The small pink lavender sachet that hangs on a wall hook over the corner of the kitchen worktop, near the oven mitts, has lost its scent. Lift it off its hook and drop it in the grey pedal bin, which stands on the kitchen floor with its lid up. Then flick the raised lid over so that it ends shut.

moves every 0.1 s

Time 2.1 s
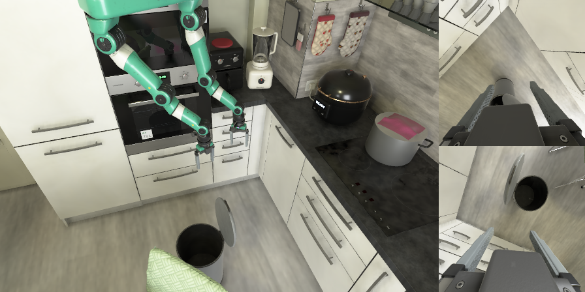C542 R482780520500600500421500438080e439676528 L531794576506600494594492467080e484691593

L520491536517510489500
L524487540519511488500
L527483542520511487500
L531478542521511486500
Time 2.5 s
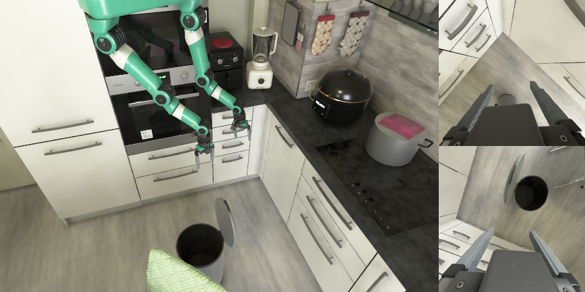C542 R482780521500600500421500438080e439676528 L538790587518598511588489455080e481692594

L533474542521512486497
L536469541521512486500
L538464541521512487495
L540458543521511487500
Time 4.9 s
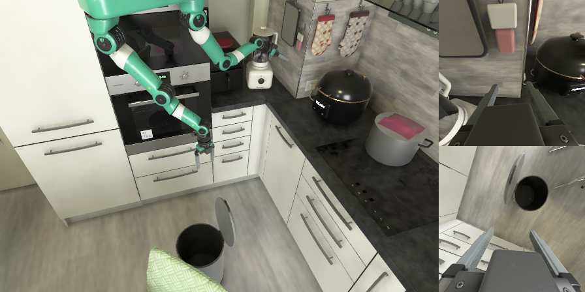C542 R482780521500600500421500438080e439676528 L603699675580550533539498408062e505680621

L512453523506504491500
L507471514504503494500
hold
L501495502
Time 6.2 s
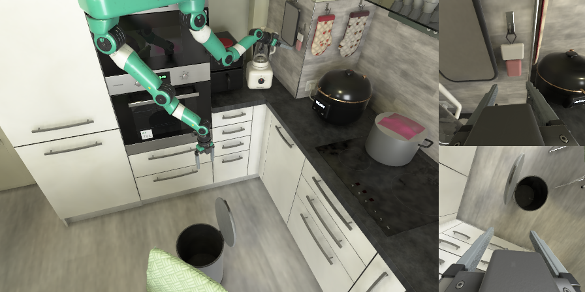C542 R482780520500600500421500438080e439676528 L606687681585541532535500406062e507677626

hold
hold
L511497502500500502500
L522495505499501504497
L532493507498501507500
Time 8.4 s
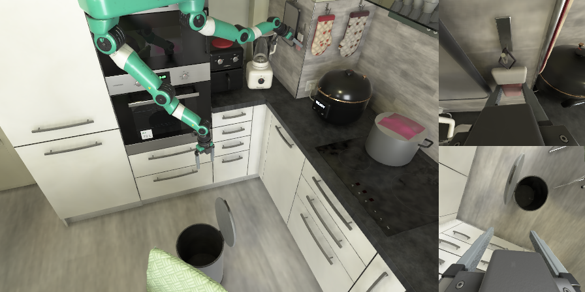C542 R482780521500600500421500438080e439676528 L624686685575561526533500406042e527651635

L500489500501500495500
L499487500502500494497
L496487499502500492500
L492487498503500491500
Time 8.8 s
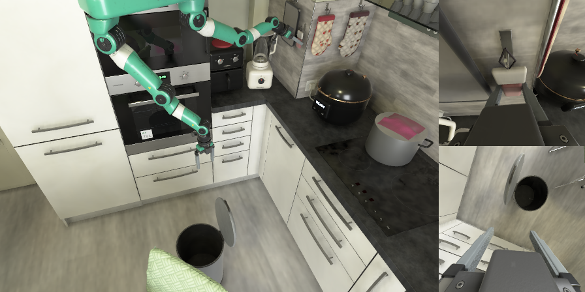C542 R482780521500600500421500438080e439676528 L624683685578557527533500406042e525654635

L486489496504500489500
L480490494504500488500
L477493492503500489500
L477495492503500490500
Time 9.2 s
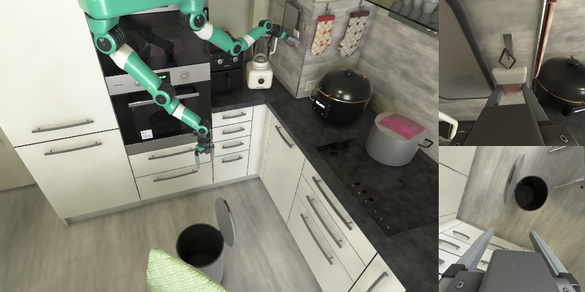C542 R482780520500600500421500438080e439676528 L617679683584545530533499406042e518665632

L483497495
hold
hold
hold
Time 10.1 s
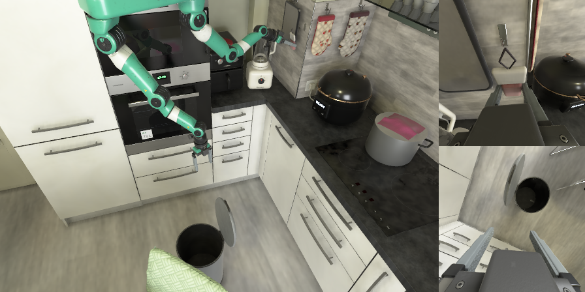C542 R479785521507600498421504438080e430682529 L613684678586543529532500405042e512674627

R454526506496501479500 L480554454499505507500
R447515507496501478500 L479555449499505507500
R445500508496501478500 L478553445499506507500
R445487508496501479500 L478550443499507507500
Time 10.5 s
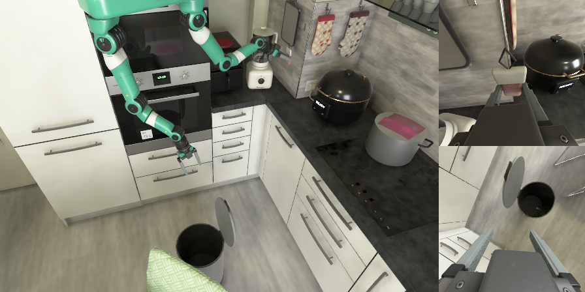C542 R463792523529596494423520439080e400692535 L606701663584550524527501404042e504682618

R448474508496501480500 L477546440499508507500
R451466508496501481500 L477543438499509506500
R455459508497501482500 L476540436499509506500
R459454507497501483500 L475538435500510506500
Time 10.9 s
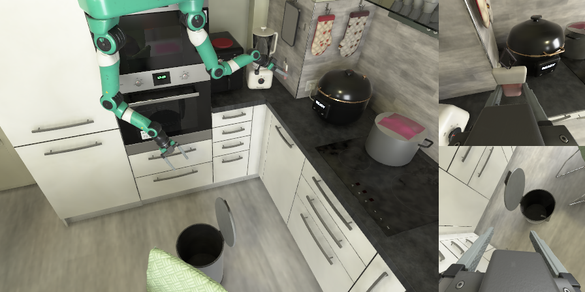C542 R447782525548587490428533439080e371690540 L599715643582556516518502402042e494688609

R463450507497501484500 L474535434500511506500
R467448506497501486500 L472532433500512506500
R473452505497501488500 L471530433499512505500
R480459504498500490500 L469528432499513505500
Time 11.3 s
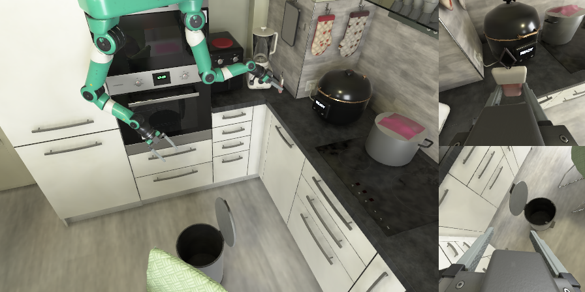C542 R436767527561578487433542438080e351680545 L591726622579561507506503400042e484691602

R488473503 L468526432500513505500
R495486502499500496500 L467524432500514504500
L465523432500515504500
L464522433500516504500
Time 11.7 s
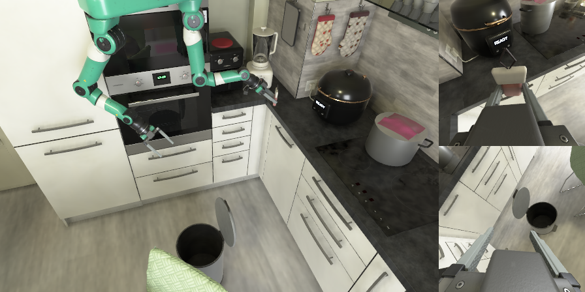C542 R433760528565574486436545438080e345676546 L581734601576564496492503400042e473693598

R500500500 L461521433500517504500
L460520433500518504500
L458519434500519504500
L457519434500519503500
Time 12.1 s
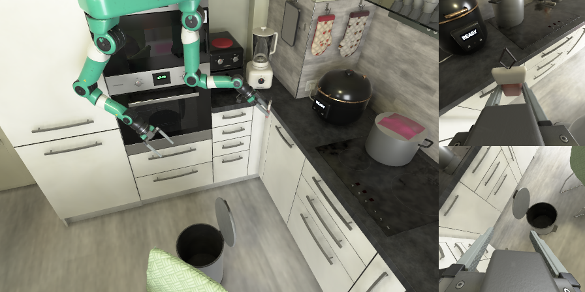C542 R433760527565574486436545438080e345676546 L570740583572567484476503403042e464692598

L455519435500520503500
L454519436500521503500
L453519437500522503500
L452520438500522503500
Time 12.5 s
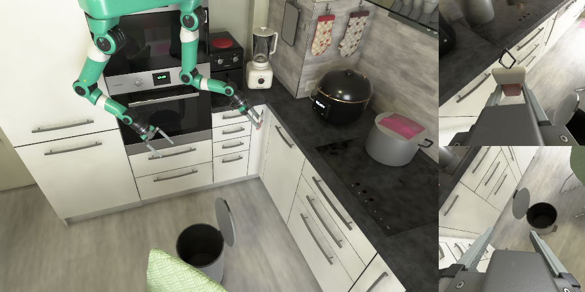C542 R433760527565574486436545438080e346676546 L555746560564570468453502412042e460692602

L451521438500523502500
L449522439500523502500
L448523440500524502500
L448524441500523502500
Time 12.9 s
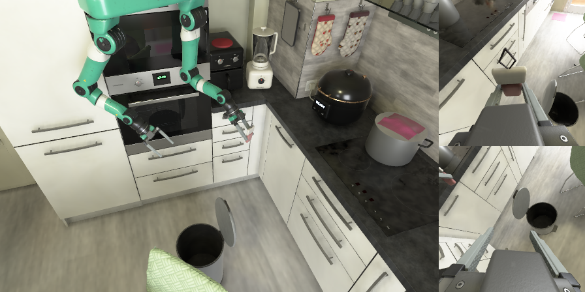C542 R433760527565574486436545438080e346676546 L539753541553572455434502425042e461692606

L448525442500523502500
L447525443500523502500
L446525444500523502500
L445525444500523502500
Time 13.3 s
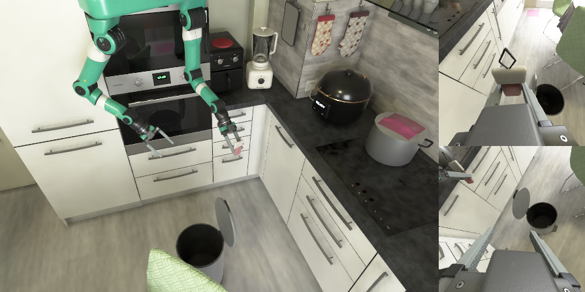C542 R433760527565574486436545438080e346676546 L523761523539573444417501444042e466692604

L444524445500522502500
L443523446500522501500
L442521447500521501500
L441520448500520501500
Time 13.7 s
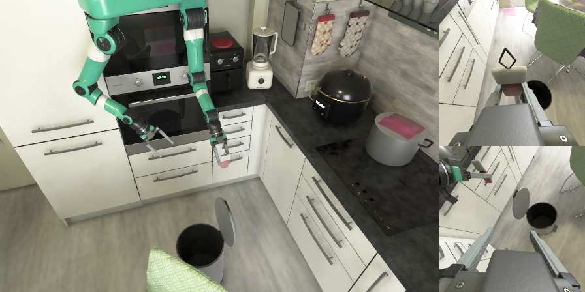C542 R433760527565574486436545438080e346676546 L506769506525573436407501464042e472693595

L439517448500520501500
L438514449501519501500
L436509451501519501500
L437505454501518501500
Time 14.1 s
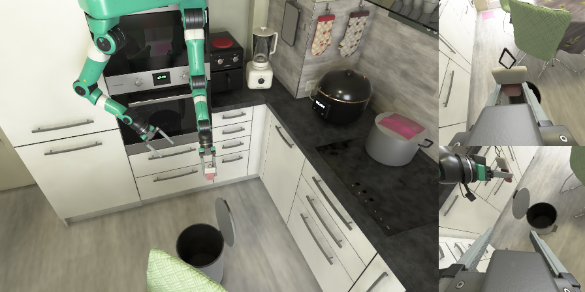C542 R433760527565574486436545438080e346676546 L487774491511574433401500484042e473690579

L445502461501515500500
L457500470501512500500
L473499481
hold
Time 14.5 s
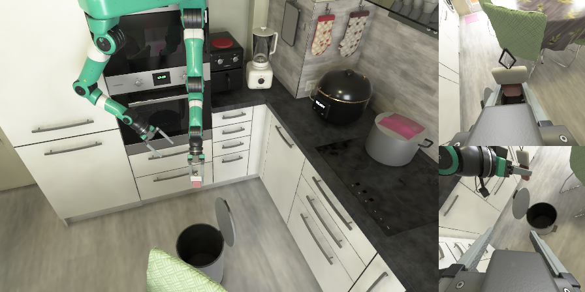C542 R433760527565574486436545438080e346676546 L472774480501574433400501498042e471685565

hold
L498500499500501501500
hold
hold
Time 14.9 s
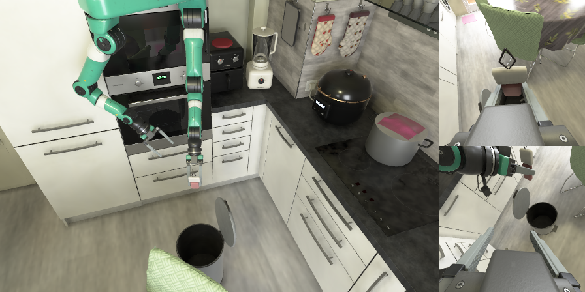C542 R433760527565574486436545438080e345676546 L471774479500574433400500500042e471684563

hold
hold
hold
R500501500
R500503500e501503503 L500503500e500503500
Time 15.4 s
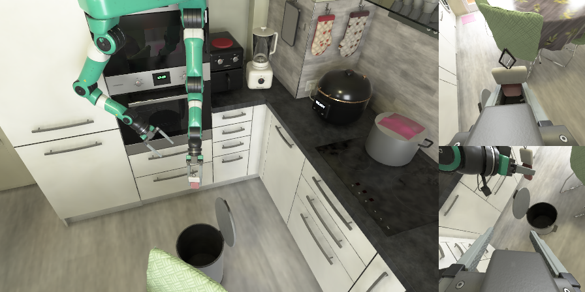C542 R433760528565574486436545438080e345676546 L471774479500574433400500500042e471684563

R500507500e501507503 L500507500e500507500
R500511500e500511502 L500511500e500511500
R500515500e500516500 L500515499e500516500
R500520500e500520500 L500520499e500520500
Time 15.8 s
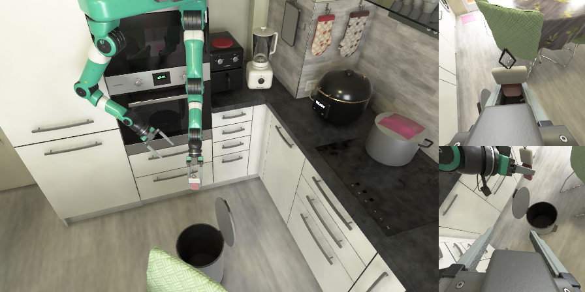C542 R433763527565574486436545438080e346679547 L471777479500574433400500500042e471687563

R500524500e500525500 L500524500e500525500
R500528500e501527500 L500529500e500525495
R500532500e502530499 L500532500e499521488
R500533500e502530499 L500533500e499518482
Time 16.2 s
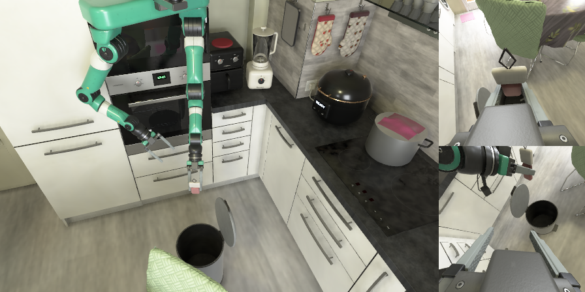C542 R433771528565574486436545438080e346687547 L471786479500574433400500500042e471694561

R500532500e502530499 L500532500e499517481
R500530501e501529500 L500530500e499522490
R500528500e500528500 L500529500e500527498
R500528500e500529500 L500528500e500531503
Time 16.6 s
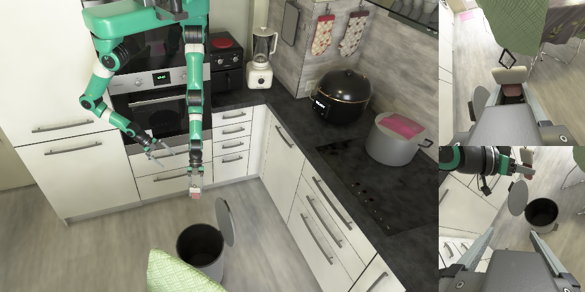C542 R433781528565574486436545438080e346696547 L471795479500574433400500500042e471701557

R500528500e500528500 L500529500e500529500
R500529500e500529500 L500529499e500528499
R500529500e500530500 L500530499e500528497
R500530500e500530500 L500530500e500529498
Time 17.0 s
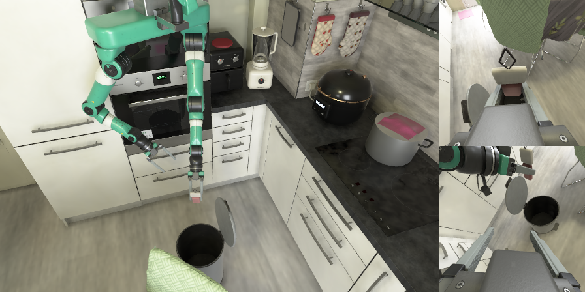C542 R433790527565574486436545438080e346705547 L471805479500574433400500500042e471710557

R500529500e500529500 L500529500e500530501
R500530500e501529500 L500530500e500526496
R501529500e500529500 L500529500e500531502
R501530500e501530500 L500530500e500527496
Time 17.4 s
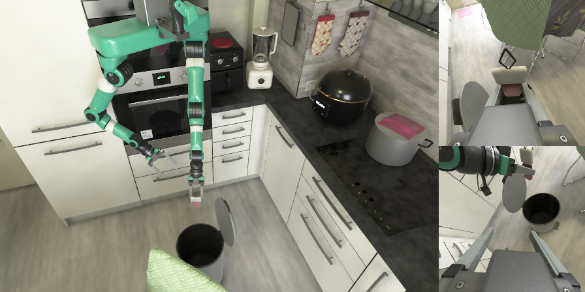C542 R433800527565574486436545438080e346714547 L471814479500574433400500500042e471719557

R500529500e500529500 L500529499e500529500
R500528500e499529500 L501529500e500532504
R500529500e500529500 L500530499e500529500
R500531501e500530500 L500531500e500528497
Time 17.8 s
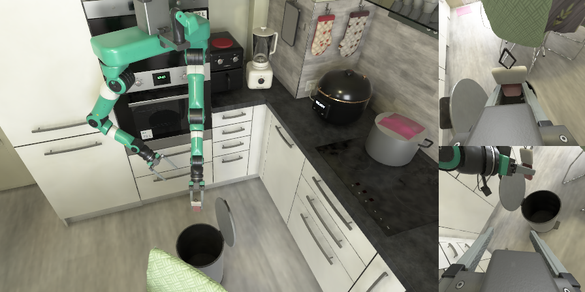C542 R433809527565574486436545438080e346724547 L471823479500574433400500500042e471728557

R500531500e500530500 L500531500e499531500
R500531500e500531500 L500530500e500530500
R500529500e500529500 L500529500e500531503
R500528500e500528500 L500528500e500532505
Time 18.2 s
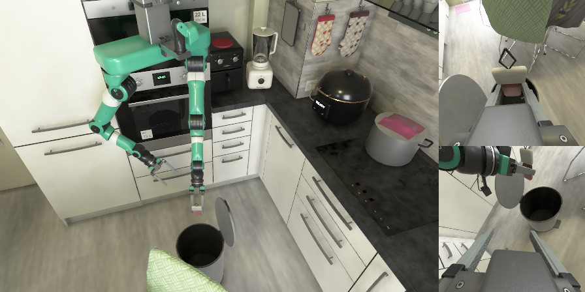C542 R433818528565574486436545438080e346733547 L471833479500574433400500500042e471738557

R500529500e500529500 L500529499e500529501
R500529500e500529500 L500530500e500530500
R500530500e500530500 L500531500e499528498
R500530500e500530500 L500530500e500531502
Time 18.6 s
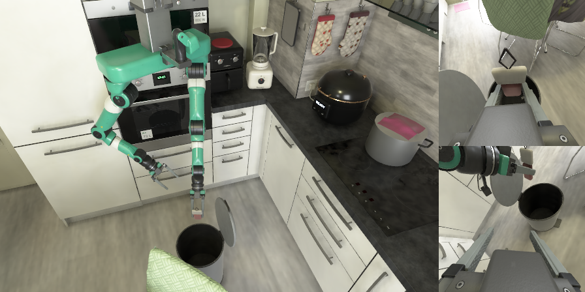C542 R433828528565574486436545438080e346743547 L471842479500574433400500500042e471747557

R500530500e500530500 L500530500e500531502
R500530500e500530500 L500530500e500529500
R500531500e501530500 L500531500e500527496
R500530500e500530500 L500530500e500529499
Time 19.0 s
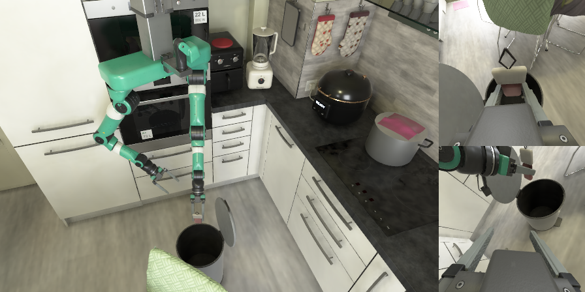C542 R433837528565574486436545438080e346752547 L471852479500574433400500500042e471757557

R500530500e500530500 L500530500e500530501
R500529500e500529500 L500529500e500531503
R500529500e500529500 L501529500e500531503
R500529500e500529500 L500529500e500529500
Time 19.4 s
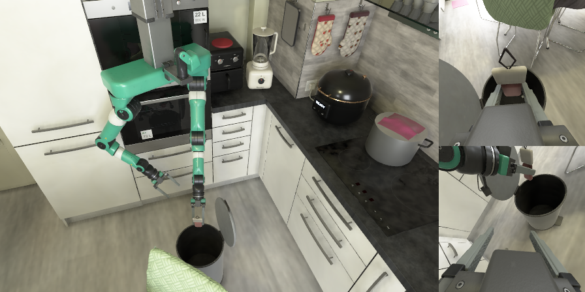C542 R433846528565574486436545438080e346761547 L471861479500574433400500500042e471766557

R500529500e500529500 L500529500e500529501
R500527500e499528500 L500527500e499535510
R500523500e497527500 L500523500e500541520
R500519500e497523501 L500519500e500537520
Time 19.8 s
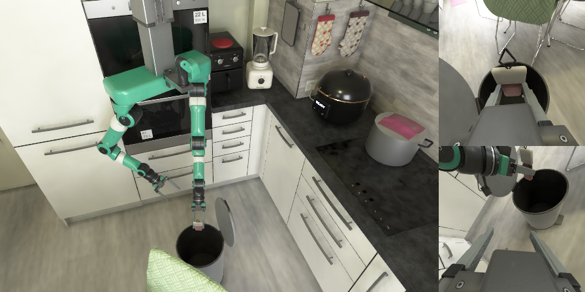C542 R433855527566574486436545438080e346770547 L471870479499574433400500500042e471777560

R500515501e498517501 L500514500e500526513
R500510500e499511501 L500509500e499514505
Le500506501
hold
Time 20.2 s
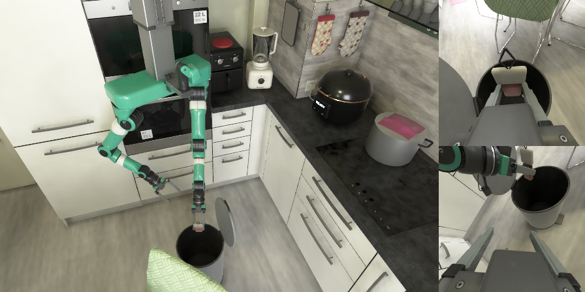C542 R433859528565574486436545438080e346775547 L471873479500574433400500500042e471783563

hold
L500501500500500500530
R500501500
hold
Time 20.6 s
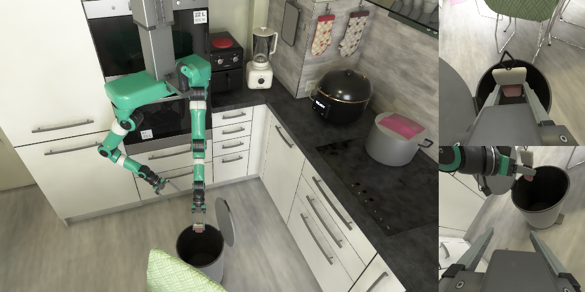C542 R433859527565574486436545438080e346775547 L471873479500574433400500500053e471783563

hold
hold
hold
hold
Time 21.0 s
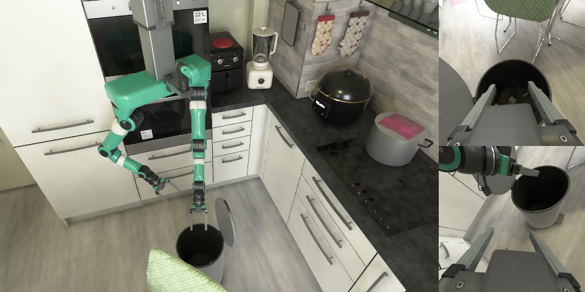C542 R433859528565574486436545438080e346775547 L471873479500574433400500500072e471783562

hold
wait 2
L500500501
hold
hold
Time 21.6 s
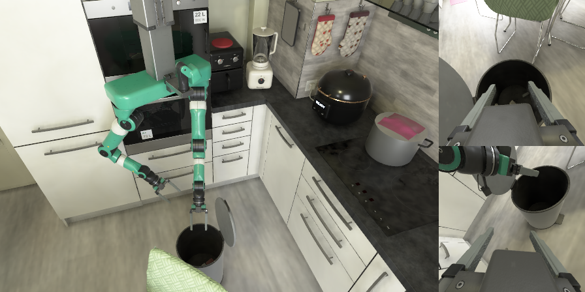C542 R433859527565574486436545438080e346775547 L471873479500574433400500500072e471783563

hold
L500498500500499500493
L504488499498498500500
L509475499497497499483
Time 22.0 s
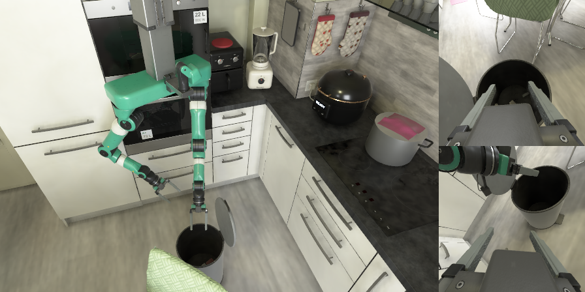C542 R433859527565574486436545438080e346775547 L471873479500574433400500500072e471784564

L517458499494496499500
L522444500493495499473
L526434499491494500500
L527430499491493500481
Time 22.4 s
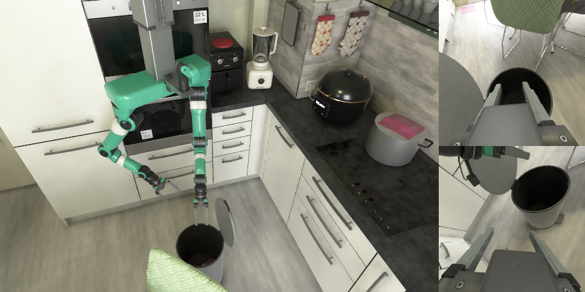C542 R433859528565574486436545438080e346775547 L477858479504570428400500495045e472789578

L528429498490493499500
L529429499490493499491
L533431500491492498500
L538434503491491499494
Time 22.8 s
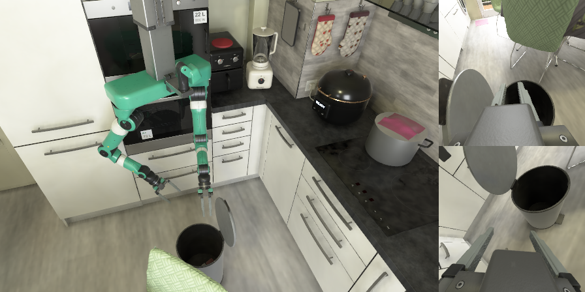C542 R433859528565574486436545438080e346775547 L486836479510562422401500487026e472791587

L547442508493489498500
L555452513494486499500
L563466519495484499500
L568479523497482499496
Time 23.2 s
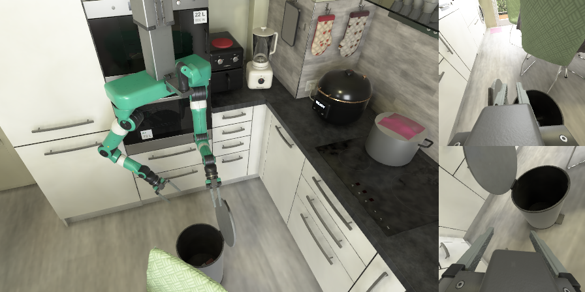C542 R433859528566574486436545438080e346775547 L502819482521557420403500474020e473791590

L570494526499482499500
L568507527502482500500
L557524524505485502500
L543540519508488504500
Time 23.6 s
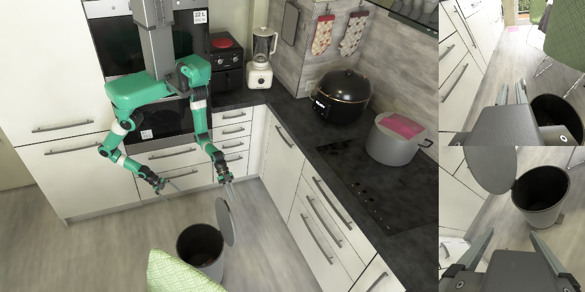C542 R433859528565574486436545438080e346775547 L520818489534556425409500459016e474791590

L523553512511493505500
L506559505512497506500
L484552496511503505500
L462540487508509504500
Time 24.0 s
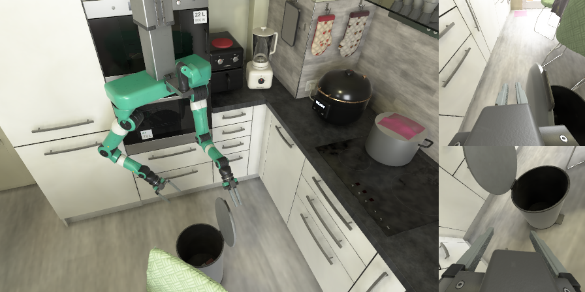C542 R433859527565574486436545438080e346775547 L527836493535567435412500452016e477791587

L445525479505514502500
L434514474503517501500
L429508472501519500500
L427505471500519500506
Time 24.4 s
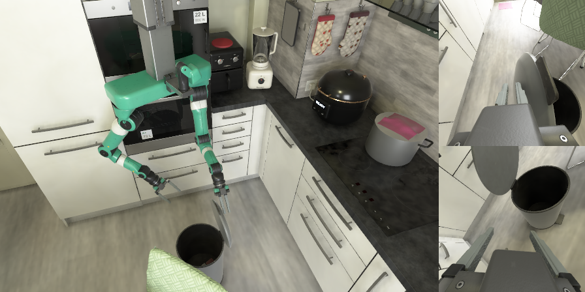C542 R433859527565574486436545438080e346775547 L509842486524571433406501467016e475790584

L428502471500519500500
L429498472499518501538
L435487474498516501500
L444473477496514500540
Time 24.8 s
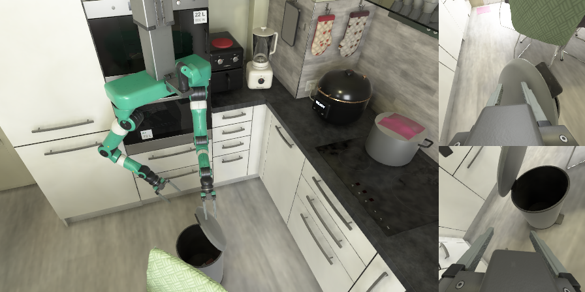C542 R433859527565574486436545438080e346775547 L487842476511570429401501486047e473789580

L457464483495511500533
L470461487495508500500
L482469492496505501500
hold
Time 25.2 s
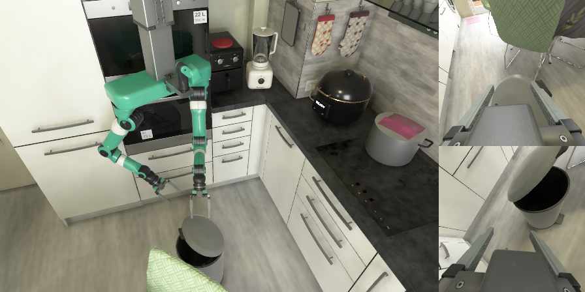C542 R433859528565574486436545438080e346775547 L475831472504567425400501496080e471789578

hold
L499498500
hold
hold
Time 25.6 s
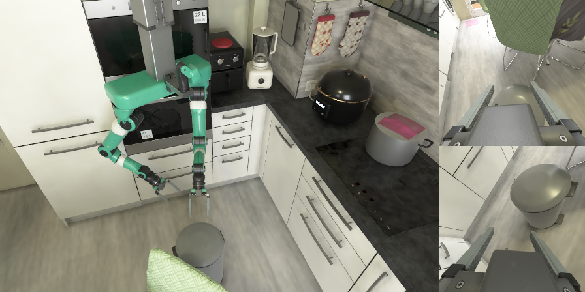C542 R433859528565574486436545438080e346775547 L474829471503566425400500497080e471789578

L500500500
hold
hold
hold
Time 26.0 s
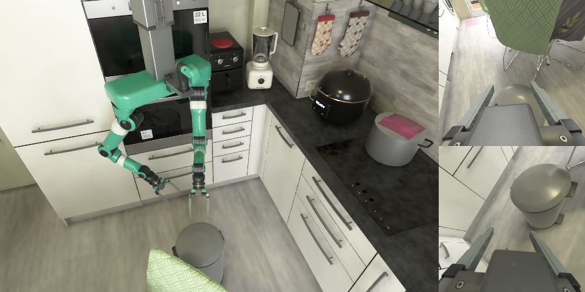C542 R433859528565574486436545438080e346775547 L474829471502566425400500497080e471789578

hold
hold
hold
hold
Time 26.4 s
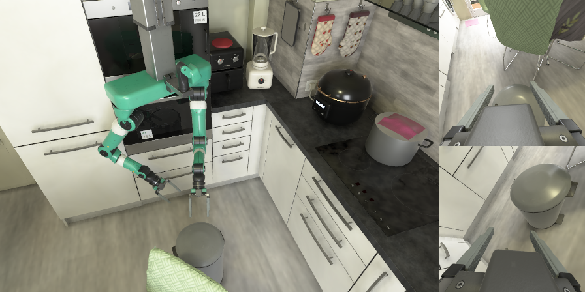C542 R433859528565574486436545438080e346775547 L474829471502566425400500497080e471789578

done
